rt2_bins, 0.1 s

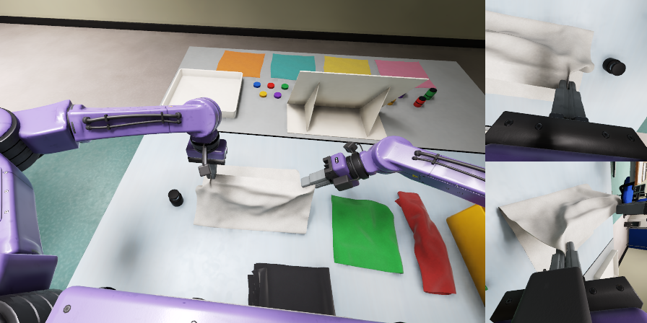R 444 -145 150, -4 74 -68, 8 68 73, 6. L 450 131 154, -5 0 -100, 0 100 0, 3. Base. Head 6 54. Camera 123 7 684, 58 6 -81, 10 -100 0

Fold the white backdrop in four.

0 136 128 124 127 127 127 255 136 128 124 128 124 128 243 128 128 128 128 128
